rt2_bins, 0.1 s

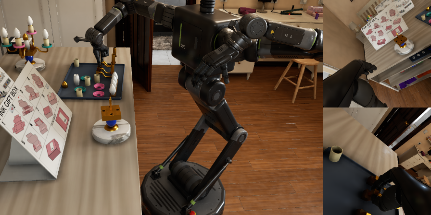R 278 -543 918, -5 2 -100, -59 -81 1, 7, tips 14 35 124, 23 57 126, 6 56 125, -10 40 59, -21 40 54. L 236 339 1185, 1 0 -100, -94 34 -1, 96, tips 15 12 123, 21 -106 124, 4 -106 125, -13 -107 122, -28 -104 102. Base. Camera 906 1029 1652, -48 -70 -52, -84 54 5

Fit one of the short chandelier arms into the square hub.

0 128 128 133 128 128 128 255 128 128 128 128 128 128 128 128 128 128 128 128 128 128 128 128 128 128 128 128 128 0 128 128 128 128 128 128 128 128 128 128 128 128 128 128 128 128 128 128
